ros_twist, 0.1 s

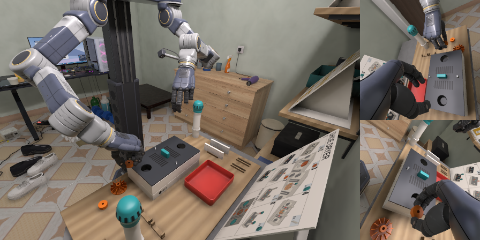R 465 -333 133, 0 1 -100, 18 98 1, 19, tips 15 29 124, 24 64 125, 6 62 125, -10 43 56, -22 42 51. L 458 -102 262, -1 1 -100, -55 84 1, 36, tips 15 -21 125, 24 -72 125, 6 -72 126, -10 -41 66, -22 -39 59. Base. Camera 864 -536 529, -59 65 -48, 73 69 4

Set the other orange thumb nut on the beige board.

right_twist: {linear: {x: -0.112, y: -0.203, z: -0.022}, angular: {x: -0.03, y: 0.01, z: -0.74}}
right_gripper: {position: 0.004}
right_thumb: {thumb_x: -0.009, thumb_y: -0.012, thumb_z: 0.004}
right_index: {index_x: 0.000, index_y: 0.000, index_z: 0.000}
right_middle: {middle_x: 0.000, middle_y: 0.000, middle_z: 0.000}
right_ring: {ring_x: 0.000, ring_y: 0.000, ring_z: 0.000}
right_little: {little_x: 0.000, little_y: 0.000, little_z: 0.000}
left_twist: {linear: {x: 0.048, y: -0.188, z: -0.098}, angular: {x: -0.02, y: 0.03, z: -0.78}}
left_gripper: {position: 0.035}
left_thumb: {thumb_x: 0.000, thumb_y: 0.000, thumb_z: 0.000}
left_index: {index_x: 0.000, index_y: 0.000, index_z: 0.000}
left_middle: {middle_x: 0.000, middle_y: 0.000, middle_z: 0.000}
left_ring: {ring_x: 0.000, ring_y: 0.000, ring_z: 0.000}
left_little: {little_x: 0.000, little_y: 0.000, little_z: 0.000}
cmd_vel: {linear: {x: 0.000, y: 0.000}, angular: {z: 0.00}}
